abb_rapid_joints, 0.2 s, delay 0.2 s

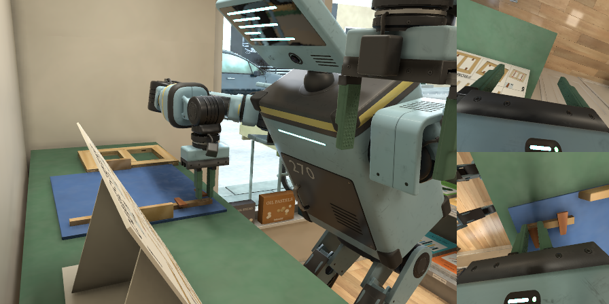R joints 128 37 -89 130 -82 90 5, 366 -120 42, 0 0 -100, 100 -4 0, 19. L joints 22 133 21 88 133 -98 13, 434 441 295, 0 0 -100, 0 100 0, 110. Torso joints 358. Base. Camera 773 693 388, -49 -84 -25, -87 49 4
T_ROB_R: MoveAbsJ [127.9,37.3,-89.1,130.4,-82.1,90.0,5.5], vmax, fine, tool0;
T_ROB_R: g_MoveTo 19.3;
T_ROB_L: MoveAbsJ [22.0,133.3,21.3,87.9,132.9,-98.4,13.0], vmax, fine, tool0;
T_ROB_L: g_MoveTo 110.0;
Set_torso [357.5];
Set_base [0.0,0.0,0.0];

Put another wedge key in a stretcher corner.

T_ROB_R: MoveAbsJ [129.8,56.6,-88.9,136.1,-80.0,92.2,-8.0], vmax, fine, tool0;
T_ROB_R: g_MoveTo 17.6;
T_ROB_L: MoveAbsJ [22.0,133.3,21.3,87.8,132.9,-98.5,13.0], vmax, fine, tool0;
